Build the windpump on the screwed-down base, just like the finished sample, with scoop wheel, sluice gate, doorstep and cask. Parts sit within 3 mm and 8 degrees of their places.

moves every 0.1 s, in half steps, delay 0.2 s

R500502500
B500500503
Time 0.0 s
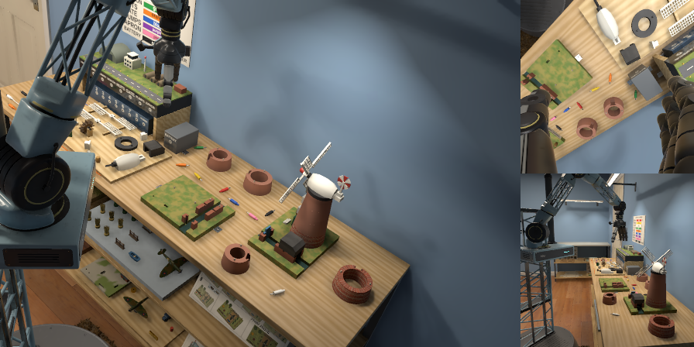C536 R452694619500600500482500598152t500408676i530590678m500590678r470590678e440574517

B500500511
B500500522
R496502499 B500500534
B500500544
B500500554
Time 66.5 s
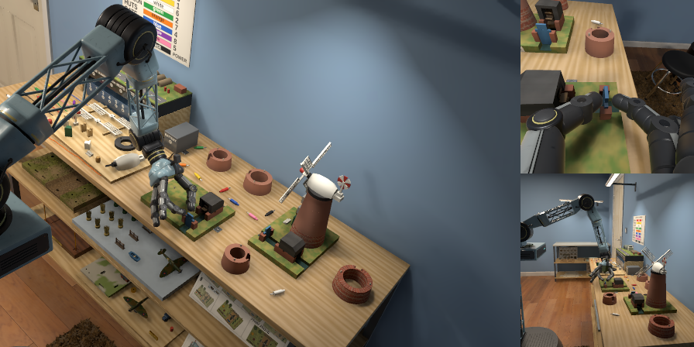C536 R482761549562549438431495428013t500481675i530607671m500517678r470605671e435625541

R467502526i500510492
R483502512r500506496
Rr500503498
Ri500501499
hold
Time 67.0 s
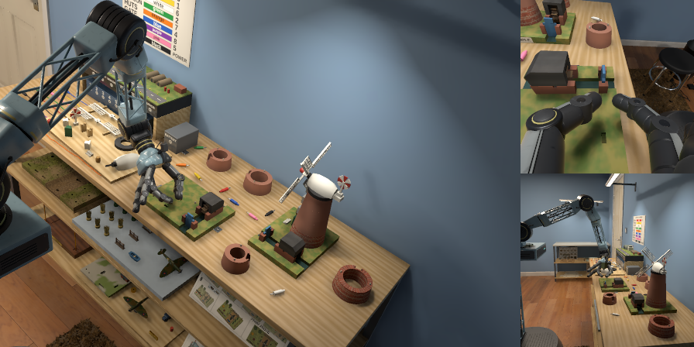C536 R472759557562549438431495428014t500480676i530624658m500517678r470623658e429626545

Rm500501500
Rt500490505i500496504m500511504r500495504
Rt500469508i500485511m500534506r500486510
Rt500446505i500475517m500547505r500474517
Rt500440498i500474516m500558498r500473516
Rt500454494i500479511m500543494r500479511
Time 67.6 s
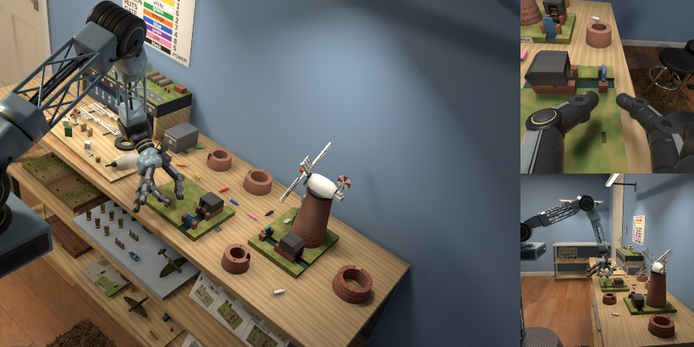C536 R472759557562549438431495428034t500471680i530620661m500529682r470619662e429626545

Rm500528494
Rt500484494m500512496
hold
Rt500497498i500498500m500499499r500497500
R497498503501502502500t500504499i500494500m500495499r500494500
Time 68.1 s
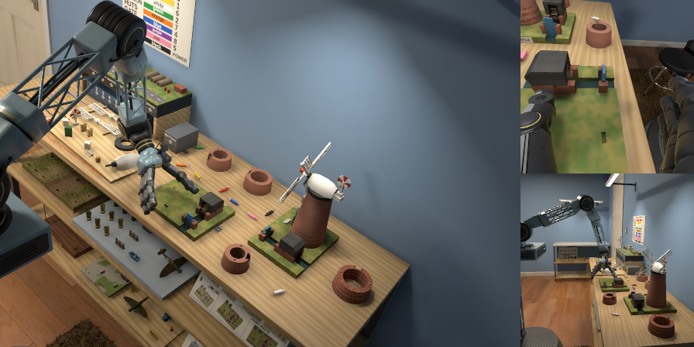C536 R472759557562549438431495428152t500412678i530591678m500589679r470591678e429626545

R492494507503502503500t500508500i500492500m500492500r500491500
R483488512506504506500t500510500i500490500m500491500r500490500
R474484517507506508500t500510500i500490500m500490500r500490500e504462475
R464480525510508511500t500509500i500489500m500489500r500490500
R458480532514510514500t500507500i500489500m500489500r500490500
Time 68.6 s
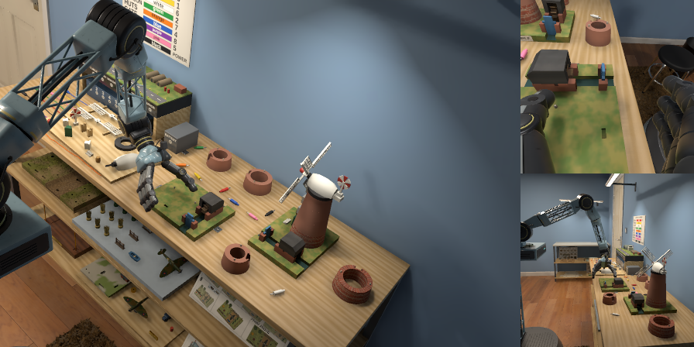C536 R470758558560551438430495429143t500415676i530582678m500582678r470581678e429624544

R451480536516512516500t500506500i500489500m500489500r500489500
R447484538516512516500t500506500i500489500m500489500r500488500
R446488540516512516500t500507499i500489500m500489500r500488500
R446492540516512516500t500508499i500489500m500489500r500488500
R444496541516512516500t500509499i500489500m500489500r500489500
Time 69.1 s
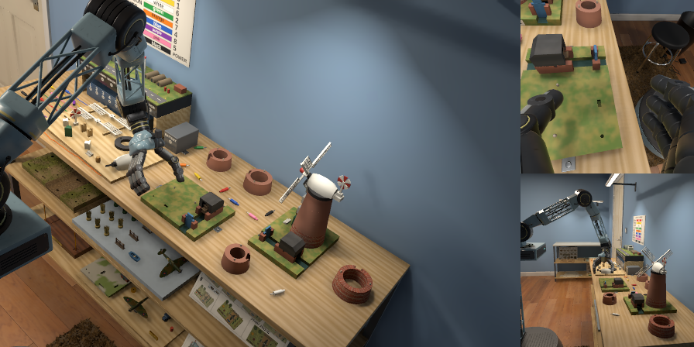C536 R458752566548565441425495434115t500426677i530565678m500565678r470565678e430617539

R446498540516510516500t500509500i500488500m500489500r500489500
R444500539518510515500t500510500i500488500m500488500r500489500
R446500538518512515500t500511500i500488500m500488500r500488500
R446502538518512515500t500511500i500489500m500488500r500488500
R446502538520512514500t500510500i500488500m500488500r500488500e510480480
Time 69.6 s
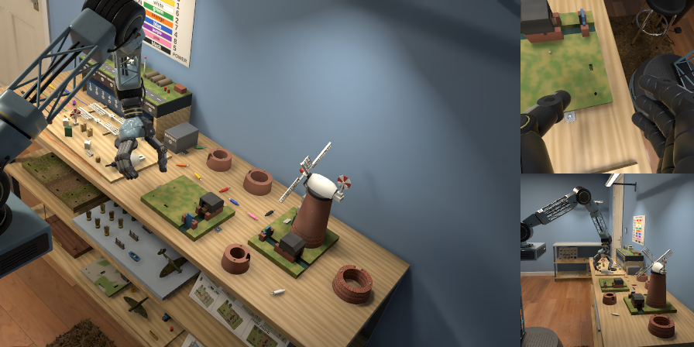C536 R444751577533578447420494441088t500438676i530548678m500549678r470548678e430614537

R444502539520512514500t500510500i500488500m500488500r500488500
R444500539519512512500t500511500i500489500m500494500r500494500
R446500540519512512500t500512500i500495500m500494500r500495500
R444500541519512512500t500512500i500496500m500496500r500496500
R446502538521510512500t500512500
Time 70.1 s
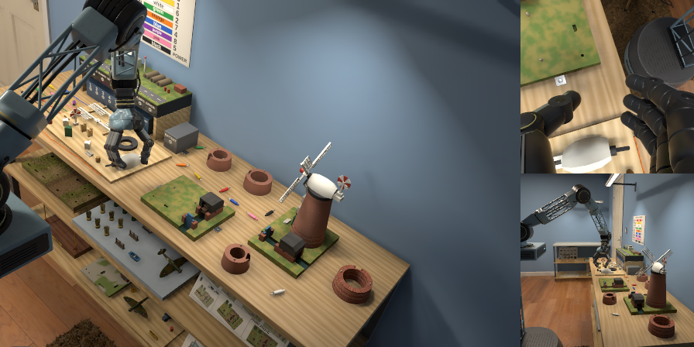C536 R429751587519589458415494448056t500452676i530531678m500532678r470531678e431612534

R446504538521510512500t500504500m500499500r500499500
R446506538521512512500t500507498i500496499m500495499r500495499
R445510536521512512500t500502500i500500499m500499500r500499500
R447514536521512512500t500505500i500501500
R447520536520510510500t500501500i500501500m500501500
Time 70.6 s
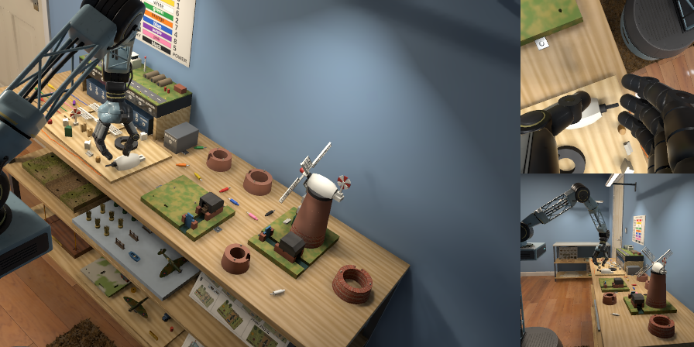C536 R414751598506596473411493456040t500465676i530527678m500528678r470528678e430610533

R452526534520510510500t500508498i500496499m500496499r500496499
R455530529520510508500t500501500i500501500m500501500r500501500
R463528521517508507500t500502500i500499500m500499500r500500499
R471524519515506505500t500499501i500502501m500502500r500503501
R481518513510506505500
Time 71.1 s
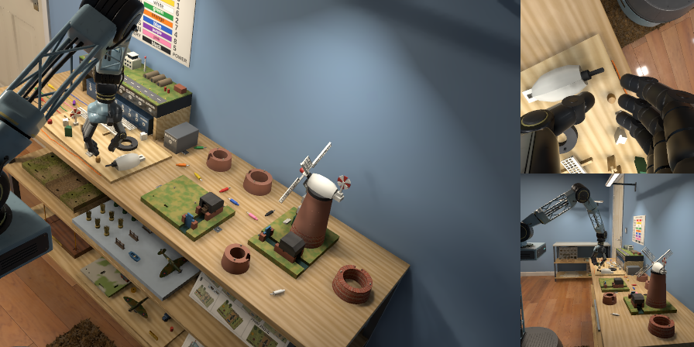C536 R401756607497599489407493463031t500471675i530525677m500525678r470525677e429610534

R489514506508504504500
R496508501i500501500m500501500
hold
hold
hold
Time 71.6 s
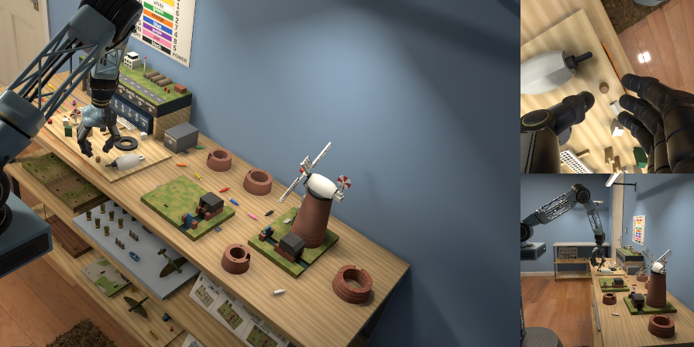C536 R396760610493600498406493466034t500470676i530527678m500527678r470528678e429611535

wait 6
R500504500
R500506500
R500510500
R500510500
R500512500
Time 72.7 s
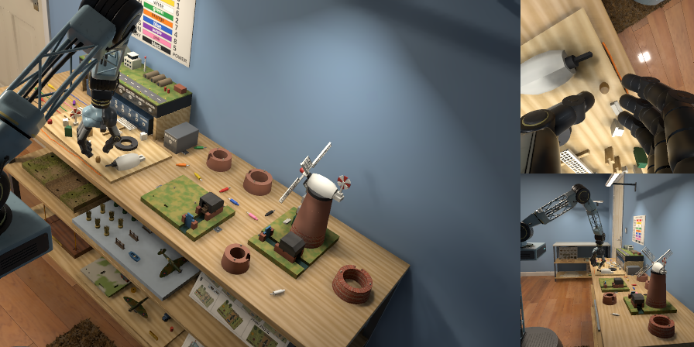C536 R396761610493600498406493466034t500470676i530528678m500527678r470528678e429611535

R500512500
R502512499
hold
R500504500
hold
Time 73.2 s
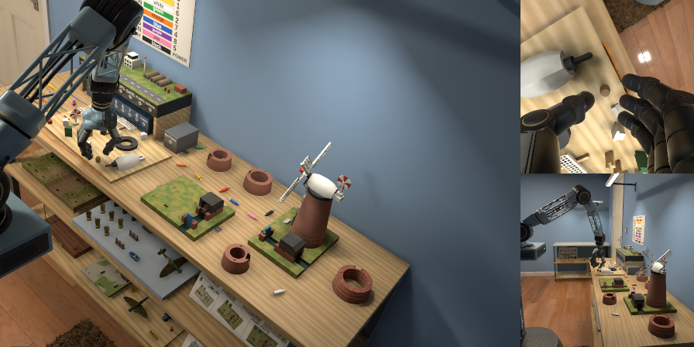C536 R396763610493600498406493466034t500470676i530528678m500527678r470528678e429613536

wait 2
R500506500
R500512500
R500520500
R500524500
R500526500
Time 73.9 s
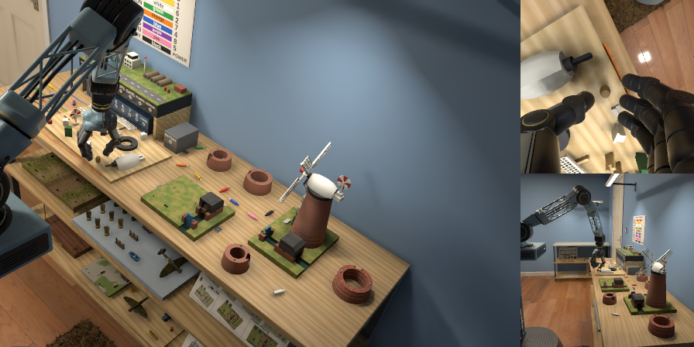C536 R396764610493600498406493466034t500470676i530528678m500527678r470528678e429613537

R500526500
R499522498
R499516498
hold
hold
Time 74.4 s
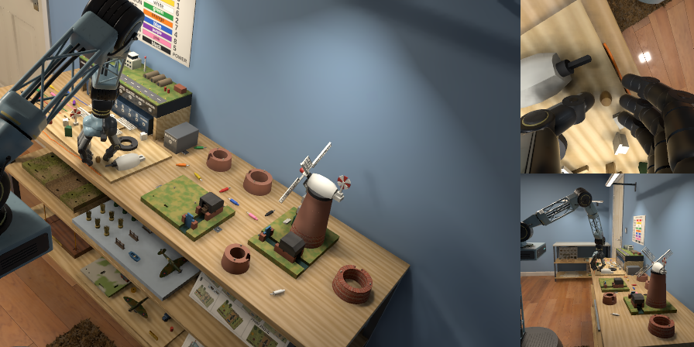C536 R396770610493600498406493466034t500470676i530528678m500527678r470528678e429617540

Rt500501500i500498500m500499500r500498500
Rt500504500i500495500m500495500r500494500
Rt500508500i500491500m500492500r500491500
Rt500510500i500495500m500491500r500494500
Rt500504500i500495500m500496500r500494500
R503504501499500498500t500504500i500496500m500496500r500499499
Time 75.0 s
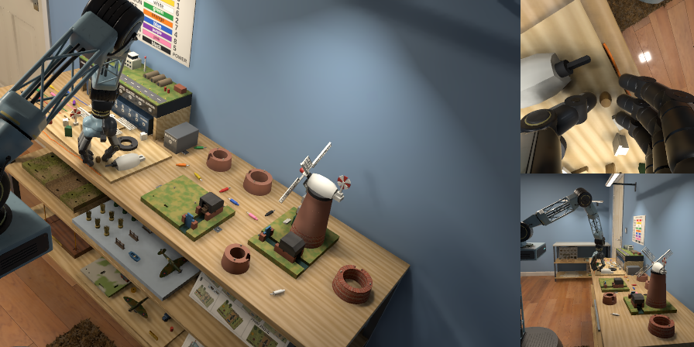C536 R396770610493600498406493466024t500475676i530522678m500522678r470523679e429617540

Ri500498500m500499500r500497499
Rt500510496i500495498m500495498r500492497
Rt500517493i500492497m500491497r500488497
Rt500517492i500491496m500490496r500487496
Rt500514495i500494498m500488496r500489497
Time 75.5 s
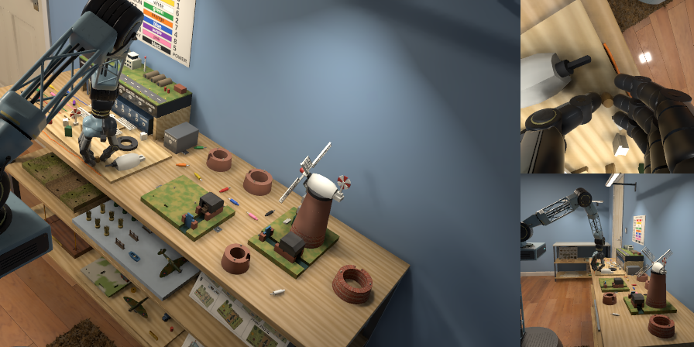C536 R396770610494600498406493466014t500481675i530517677m500518678r470520678e428617540

Rt500510496m500485495
Rt500508497r500490497
Rt500507498i500501501m500485495r500491497
Rt500506498i500502501m500486495
Rt500504499m500487495r500492498
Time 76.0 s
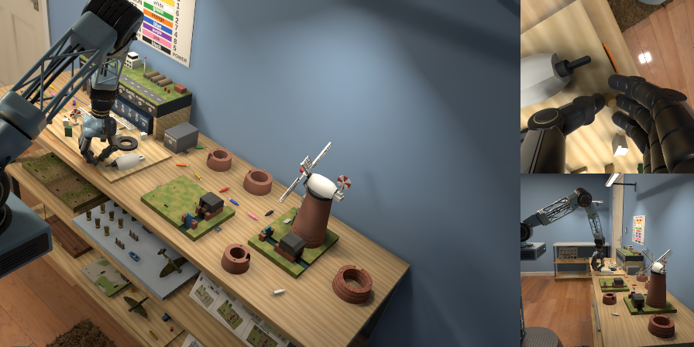C536 R396770610493600498406493465012t500485673i530509675m500521679r470519678e428617540

R503502501t500504499i500502501m500490496r500493498
R503496501t500503499i500502501m500489496
R501488502i500502501r500494498
R501478502t500503499m500490497
R500472500m500491497r500498500
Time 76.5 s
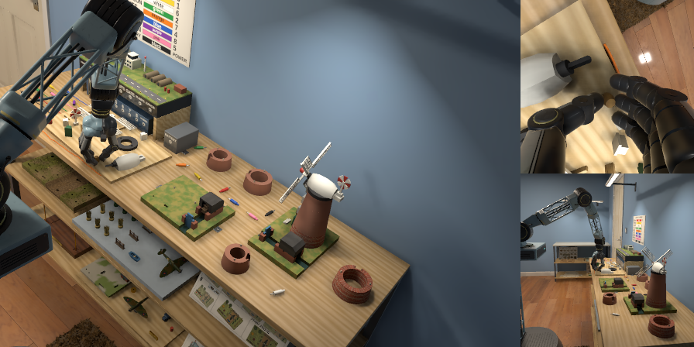C536 R396770610494600498406493466013t500483675i530512676m500519678r470517678e428617540

R499472498t500501500i500502501m500493498r500501501
R500476500t500499500i500503501m500495498r500502501
R500482500m500495499
hold
R500498500m500496499
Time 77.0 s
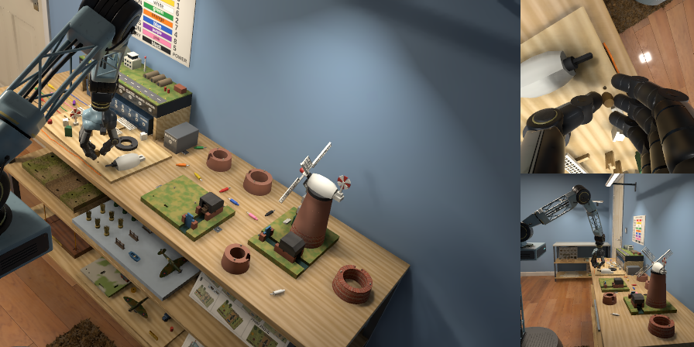C536 R396763610494600498406493466014t500481675i530514677m500518678r470515677e428612537

Rt500503500
hold
R502502499
R509496495500502500500t500503499
R517488488501504502500t500502499
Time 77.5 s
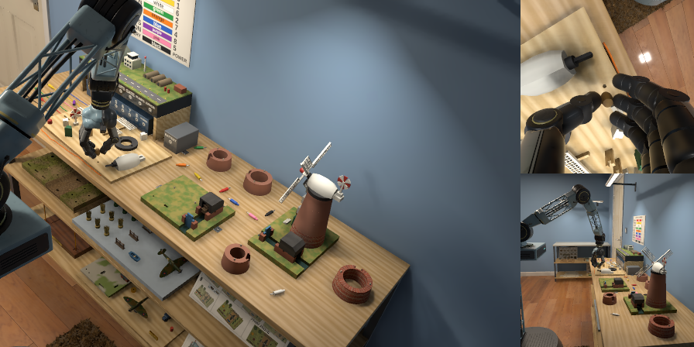C536 R396762610494600498406493466014t500480676i530515677m500518678r470515677e428612536

R533478478499510503500
R550472468499514503500
R571472454499518504500
R586474442499520504500
R600480433498522505500
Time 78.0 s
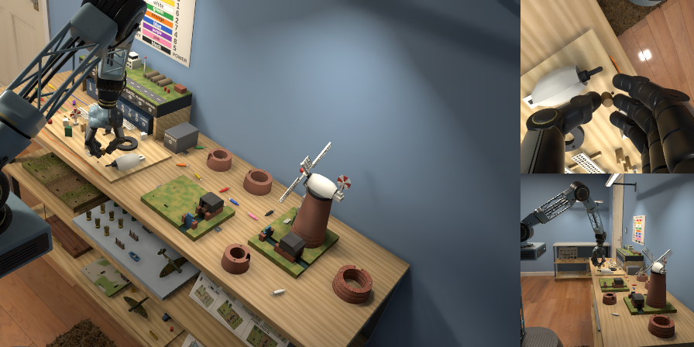C536 R404757605492600498404492473014t500480676i530515677m500518678r470515677e432608531

R605490431498522505500
R608500428498524507500
R608506428498524507500
R605514429498524507500
R596522435499522504500
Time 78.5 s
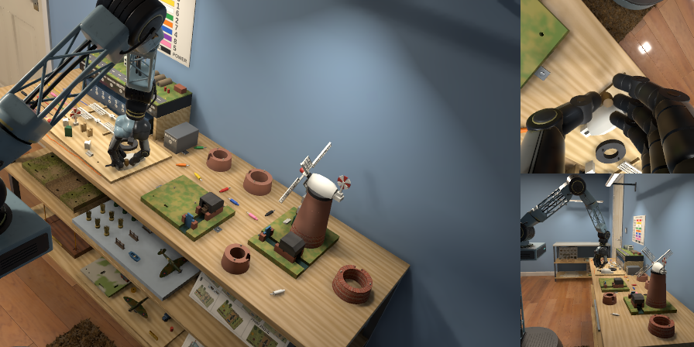C536 R430753588487599499401487493014t500480676i530515677m500518678r470515677e445601513

R583530446499520504500
R567534455499516503500
R548536468499512503500
R531534479498508501500
R516524490500504500500
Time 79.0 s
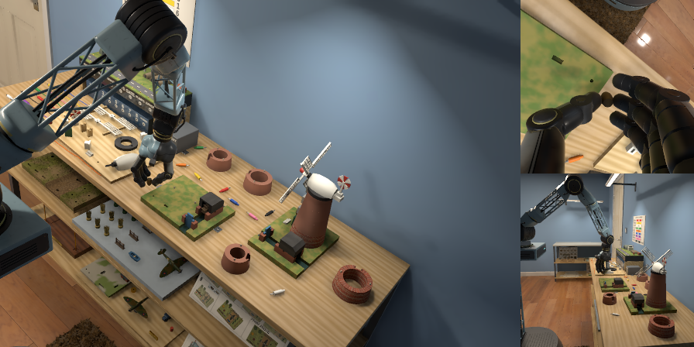C536 R451759573483599501402483510014t500480676i530515677m500518678r470515677e459603500

R506518498
R500512500
hold
hold
R500502500
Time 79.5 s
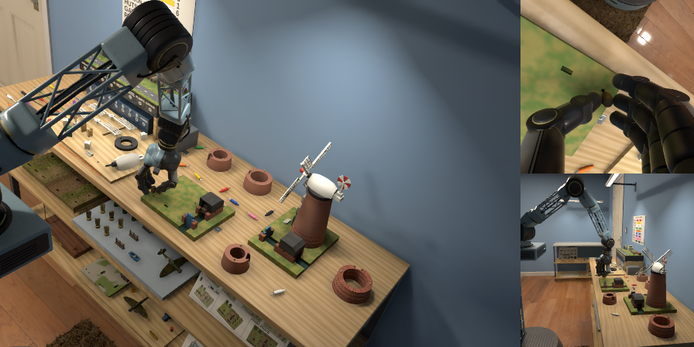C536 R455764572482598502402482513014t500480676i530515677m500518678r470515677e462607499

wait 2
R500504500
R500506500
R502510499
R502512499
R502514499499500498500
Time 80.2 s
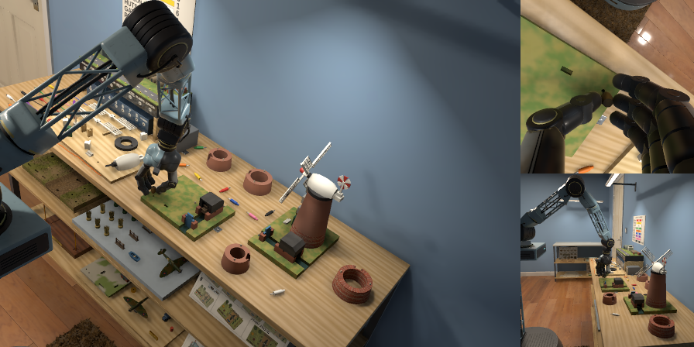C536 R455764572483598501402482513014t500480676i530515677m500518678r470515677e462607500

R500514500
R500514500
R502512499
R502510499
R500510500
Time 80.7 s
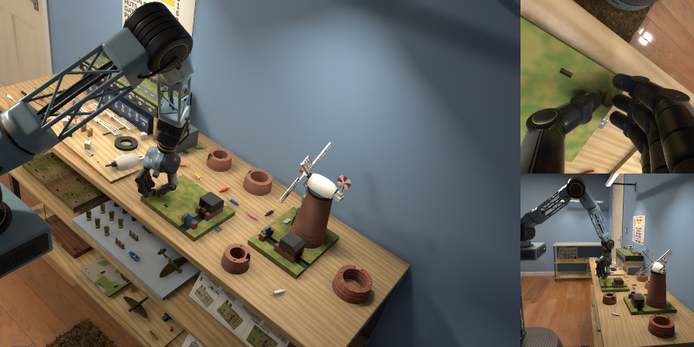C536 R455767572483599501402483513014t500480676i530515677m500518678r470515677e462609501

hold
hold
Rm500497499
Rt500501500m500499500
Rt500499500m500501500
Ri500501500r500501500
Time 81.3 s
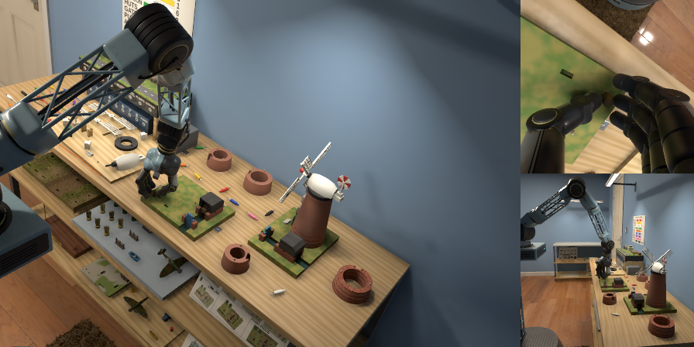C536 R455768572484599501402484513014t500481675i530515677m500518678r470515677e462609502

Rt500498500i500502500r500502500
Rm500501499
Rt500495501i500504500m500503500r500504500
Rt500490501i500508501m500507500r500508501
Rt500485501i500511501m500509500r500511501
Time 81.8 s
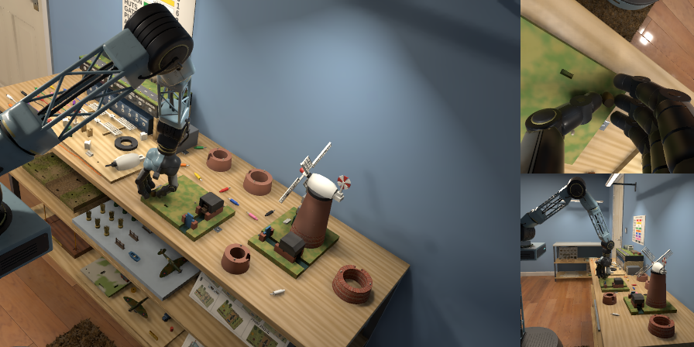C536 R455768572484599501402484513016t500480675i530517677m500520678r470517677e462609502

Rt500479501i500513501m500510500r500513501
Rt500475501i500513500m500511500r500513500
Rt500473500i500513500m500511500r500513500
Rt500471500i500512500m500512500r500512500
Rt500470499i500512500m500512500r500512500
